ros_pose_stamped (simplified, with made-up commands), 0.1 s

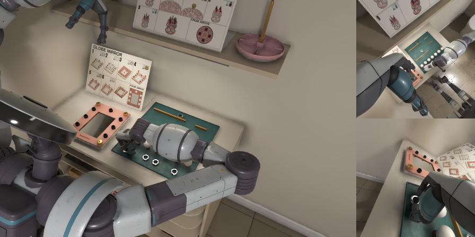R 524 27 12, 0 0 -100, 36 93 0, 14, tips 24 34 134, 26 82 136, 8 54 93. L 574 154 588, -68 0 -74, -71 27 65, 119, tips 21 14 152, 30 -130 154, 6 -130 154. Base. Camera -89 -512 1017, 65 28 -70, 42 -91 3
right_pose: {position: {x: 0.5238, y: 0.0270, z: 0.0120}, orientation: {x: 0.185, y: 0.983, z: 0.001, w: 0.001}}
right_gripper: {position: 0.0137}
right_thumb: {thumb_x: 0.0237, thumb_y: 0.0341, thumb_z: 0.1342}
right_index: {index_x: 0.0256, index_y: 0.0819, index_z: 0.1358}
right_middle: {middle_x: 0.0084, middle_y: 0.0545, middle_z: 0.0932}
left_pose: {position: {x: 0.5739, y: 0.1536, z: 0.5880}, orientation: {x: 0.563, y: -0.743, z: -0.217, w: 0.290}}
left_gripper: {position: 0.1190}
left_thumb: {thumb_x: 0.0214, thumb_y: 0.0136, thumb_z: 0.1519}
left_index: {index_x: 0.0299, index_y: -0.1296, index_z: 0.1536}
left_middle: {middle_x: 0.0058, middle_y: -0.1302, middle_z: 0.1545}
base: {forward: 0.0000, left: 0.0000, turn_left: 0.000}

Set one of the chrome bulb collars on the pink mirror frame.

right_pose: {position: {x: 0.5239, y: 0.0270, z: 0.0112}, orientation: {x: 0.186, y: 0.983, z: 0.000, w: 0.000}}
right_gripper: {position: 0.0133}
right_thumb: {thumb_x: 0.0247, thumb_y: 0.0331, thumb_z: 0.1322}
right_index: {index_x: 0.0266, index_y: 0.0779, index_z: 0.1338}
right_middle: {middle_x: 0.0084, middle_y: 0.0535, middle_z: 0.0892}
left_pose: {position: {x: 0.5744, y: 0.1538, z: 0.5876}, orientation: {x: 0.563, y: -0.743, z: -0.217, w: 0.290}}
base: {forward: 0.0002, left: -0.0001, turn_left: 0.000}
